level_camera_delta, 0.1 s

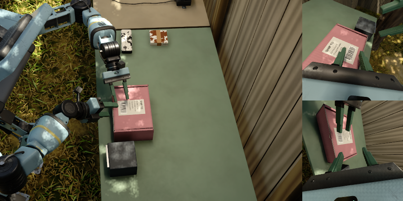R -77 1357 913, 76 51 41, 52 -85 9, 58. L -38 1414 1014, 26 57 -78, -95 1 -31, 41. Base. Camera 1541, 5 81 58, 100 -6 0

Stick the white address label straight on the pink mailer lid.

R507489460496498506502 L484478537500500500520
